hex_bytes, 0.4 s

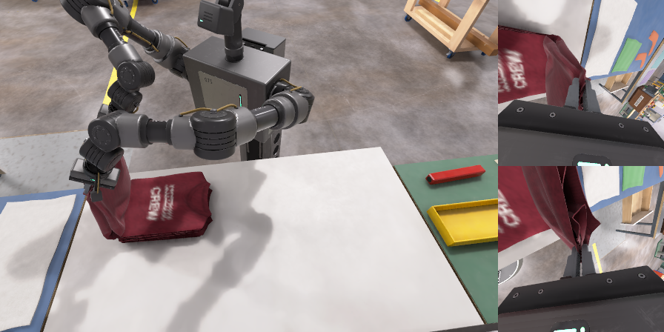R -508 633 641, -58 82 0, -82 -58 -6, 5. L -494 633 413, -57 82 0, -82 -57 -6, 9. Base. Camera 956, -2 79 62, 100 3 0

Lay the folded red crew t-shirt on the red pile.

80E6D17CF8248037D4F698086BD7C38007F97D1F3B800800800
